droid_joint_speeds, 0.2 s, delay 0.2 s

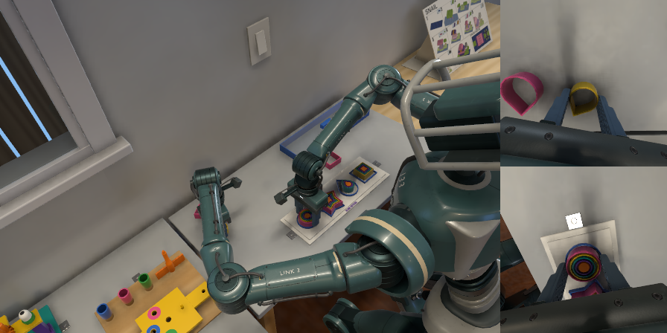R joints 110 -12 -107 88 -68 71 4, 332 141 35, 0 0 -100, 100 -1 0, 53. L joints 82 59 -79 91 86 -94 -72, 489 345 24, -1 0 -100, -97 24 1, 44. Torso joints 262. Base. Camera -140 649 963, 57 -40 -71, -66 -75 -10

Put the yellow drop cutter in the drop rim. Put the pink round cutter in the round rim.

[0.00, 0.00, 0.00, 0.00, 0.00, 0.00, 0.00, 0.38, 0.00, 0.00, 0.00, 0.00, 0.00, 0.00, 0.00, 0.64, 0.000, 0.000, 0.000, 0.00]
